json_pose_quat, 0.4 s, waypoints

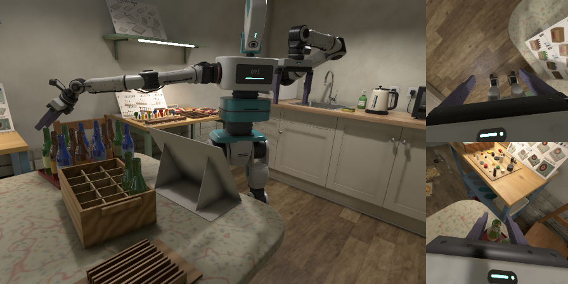R 89 -998 970, -18 -68 -71, -97 26 0, 52. L 439 37 1129, 0 0 -100, 0 -100 0, 128. Base. Camera 1362 -559 1250, -92 27 -28, 27 96 4
{"right": {"position": [0.089, -0.998, 0.970], "rotation": [0.305, 0.562, -0.732, 0.233], "gripper": 0.052}, "left": {"position": [0.439, 0.037, 1.129], "rotation": [0.001, 1.000, 0.001, 0.000], "gripper": 0.128}, "base": [0.000, 0.000, 0.000]}

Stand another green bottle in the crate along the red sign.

{"right": {"position": [0.089, -0.998, 0.928], "rotation": [0.302, 0.563, -0.734, 0.231], "gripper": 0.012}}
